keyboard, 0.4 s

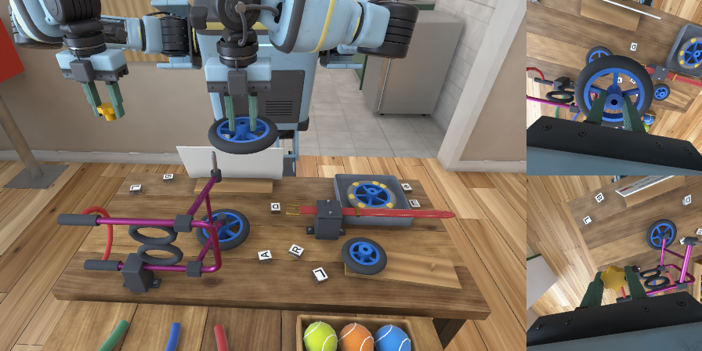R -331 287 609, 0 100 -1, 99 0 -15, 36. L -43 286 543, 1 100 1, 100 -1 -3, 29. Base. Camera 1407, -1 61 80, 100 1 0

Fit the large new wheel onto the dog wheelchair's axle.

R> x35 L> a58 f18 w14 x28
